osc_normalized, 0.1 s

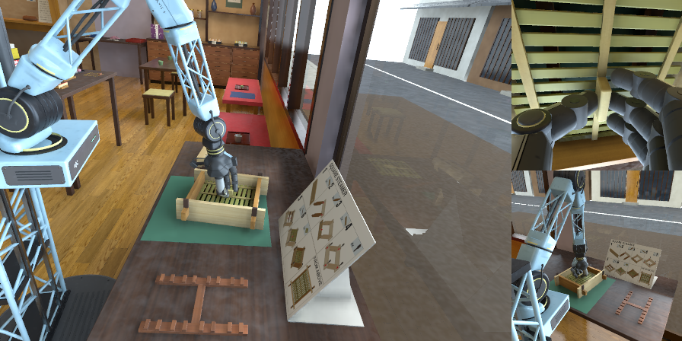R 631 43 69, 25 12 -96, 28 94 19, 6, tips 0 -9 174, 30 24 178, 0 20 178, -30 24 178. Camera 479 -937 663, 23 86 -45, 97 -21 9

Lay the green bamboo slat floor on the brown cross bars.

[0.001, 0.000, -0.014, 0.000, 0.000, 0.000, 1.00, 0.000, 0.000, 0.000, 0.000, 0.000, 0.000, 0.000, 0.000, 0.000, 0.000, 0.000, 0.000]
